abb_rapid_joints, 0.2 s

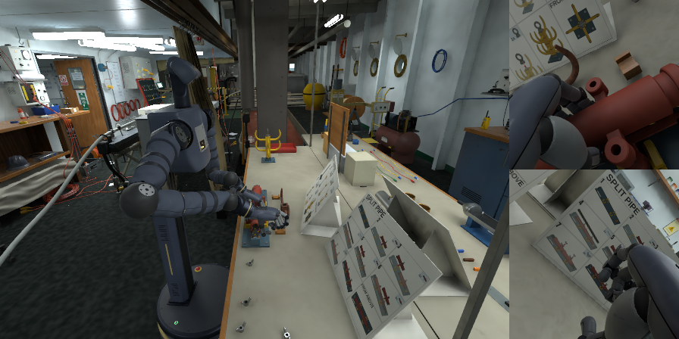R joints 25 78 -63 128 -12 -48 82, 468 -307 154, 40 -8 -91, 91 16 38, 28, tips 16 17 107, 16 77 107, 6 44 74, -10 40 66, -22 39 60. L joints 1 7 -58 114 -30 -84 62, 361 -33 55, 9 -9 -99, -99 -9 -8, 21, tips 13 -27 123, 20 -65 124, 5 -60 122, -13 -62 121, -28 -75 109. Torso joints 789. Base. Camera 469 -1066 708, -10 92 -37, 100 9 -3
T_ROB_R: MoveAbsJ [24.6,77.5,-62.8,128.2,-11.7,-47.5,82.0], vmax, fine, tool0;
T_ROB_R: g_MoveTo 28.1;
T_ROB_R: Set_thumb [15.9,17.0,106.8];
T_ROB_R: Set_index [16.1,76.6,107.1];
T_ROB_R: Set_middle [6.1,43.7,74.2];
T_ROB_R: Set_ring [-9.9,40.2,66.0];
T_ROB_R: Set_little [-21.5,39.1,59.7];
T_ROB_L: MoveAbsJ [0.8,6.9,-57.6,113.8,-29.9,-83.9,62.2], vmax, fine, tool0;
T_ROB_L: g_MoveTo 20.8;
T_ROB_L: Set_thumb [12.5,-26.7,123.3];
T_ROB_L: Set_index [20.2,-64.7,124.3];
T_ROB_L: Set_middle [4.9,-60.4,122.4];
T_ROB_L: Set_ring [-13.1,-62.3,120.8];
T_ROB_L: Set_little [-28.0,-75.2,109.4];
Set_torso [788.9];
Set_base [0.0,0.0,0.0];

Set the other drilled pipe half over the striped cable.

T_ROB_R: MoveAbsJ [24.6,77.7,-62.8,128.3,-11.7,-47.6,82.0], vmax, fine, tool0;
T_ROB_R: g_MoveTo 28.7;
T_ROB_R: Set_thumb [15.9,17.1,106.8];
T_ROB_R: Set_index [16.0,76.7,107.1];
T_ROB_R: Set_middle [6.1,43.6,73.7];
T_ROB_R: Set_ring [-9.9,40.1,65.6];
T_ROB_R: Set_little [-21.2,39.1,59.2];
T_ROB_L: MoveAbsJ [0.8,6.6,-57.6,114.4,-29.8,-84.8,61.6], vmax, fine, tool0;
T_ROB_L: g_MoveTo 5.8;
T_ROB_L: Set_thumb [16.5,-48.5,117.4];
T_ROB_L: Set_index [19.9,-48.2,119.0];
T_ROB_L: Set_middle [4.1,-57.1,121.5];
T_ROB_L: Set_ring [-13.1,-61.3,120.8];
T_ROB_L: Set_little [-27.8,-74.6,109.4];
